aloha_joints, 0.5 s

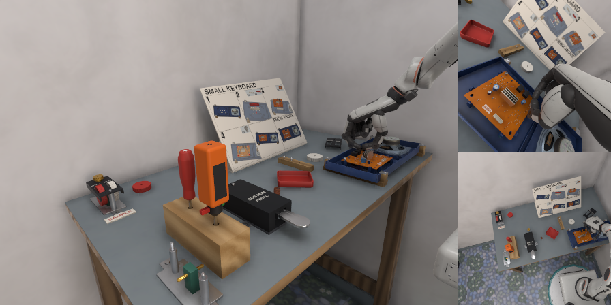R joints 31 3 127 42 42 -102, 523 -136 36, 1 1 -100, 94 34 1, 0, tips 24 55 154, 26 76 158, 9 64 89, -14 61 79, -31 59 72. Torso joints 441. Camera 55 762 364, 77 -55 -33, -59 -80 -4
[0.535, 0.060, 2.215, 0.736, 0.734, -1.773, 0.00, 0.024, 0.055, 0.154, 0.026, 0.076, 0.158, 0.009, 0.064, 0.089, -0.014, 0.061, 0.079, -0.031, 0.059, 0.072, 0.441]

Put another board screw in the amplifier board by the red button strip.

[0.534, 0.065, 2.216, 0.744, 0.729, -1.779, 0.00, 0.026, 0.066, 0.149, 0.028, 0.067, 0.152, 0.009, 0.064, 0.089, -0.014, 0.062, 0.079, -0.030, 0.059, 0.072, 0.441]
